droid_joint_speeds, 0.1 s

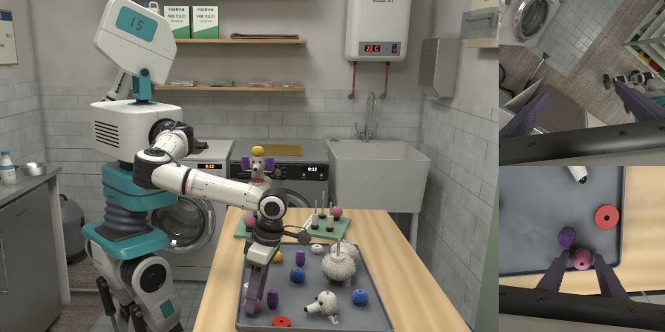R joints 91 139 -102 86 -89 89 8, -35 -667 34, -9 15 -98, -88 -48 0, 51. L joints 153 -6 113 74 27 99 120, 350 476 437, 0 0 -100, 0 -100 0, 128. Torso joints 391. Base. Camera -689 -1346 621, 66 71 -25, 73 -68 1

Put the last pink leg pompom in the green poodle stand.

[0.18, 0.01, -0.05, -0.04, -0.14, 0.05, -0.02, 0.60, 0.00, -0.01, 0.00, 0.02, 0.00, -0.01, 0.00, 0.00, 0.005, 0.000, 0.000, 0.00]
